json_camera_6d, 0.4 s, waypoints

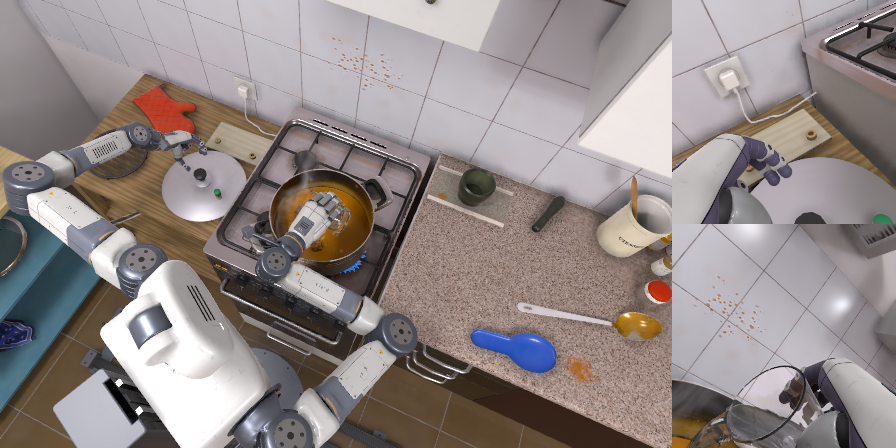R -36 -36 1111, 36 -19 91, 47 -81 -35, 59, tips 16 11 124, 20 84 125, 4 86 125, -12 87 122, -27 82 109. L -461 -211 1405, 25 58 77, -50 76 -41, 60, tips 15 -9 124, 24 -84 125, 6 -85 125, -10 -40 66, -21 -39 59. Base. Camera 1326, 5 -45 -89
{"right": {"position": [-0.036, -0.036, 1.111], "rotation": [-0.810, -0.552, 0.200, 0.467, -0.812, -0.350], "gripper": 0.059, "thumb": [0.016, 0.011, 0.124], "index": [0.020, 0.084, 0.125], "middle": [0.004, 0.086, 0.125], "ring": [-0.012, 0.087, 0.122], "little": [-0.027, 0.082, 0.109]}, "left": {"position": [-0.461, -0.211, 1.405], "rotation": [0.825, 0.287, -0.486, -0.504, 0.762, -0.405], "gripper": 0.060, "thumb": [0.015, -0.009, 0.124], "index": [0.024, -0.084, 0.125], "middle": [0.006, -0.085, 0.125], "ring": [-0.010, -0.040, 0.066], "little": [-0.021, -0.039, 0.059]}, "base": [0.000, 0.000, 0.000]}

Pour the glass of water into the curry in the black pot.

{"right": {"position": [-0.039, -0.038, 1.109], "rotation": [-0.812, -0.500, 0.301, 0.389, -0.848, -0.359], "gripper": 0.044, "thumb": [0.014, 0.048, 0.115], "index": [0.020, 0.068, 0.124], "middle": [0.004, 0.073, 0.124], "ring": [-0.012, 0.082, 0.121], "little": [-0.026, 0.081, 0.109]}, "left": {"position": [-0.461, -0.211, 1.404], "rotation": [0.825, 0.287, -0.486, -0.504, 0.763, -0.405], "gripper": 0.060, "thumb": [0.015, -0.009, 0.124], "index": [0.024, -0.084, 0.125], "middle": [0.006, -0.084, 0.125], "ring": [-0.011, -0.040, 0.066], "little": [-0.021, -0.039, 0.059]}, "base": [0.000, 0.000, 0.000]}
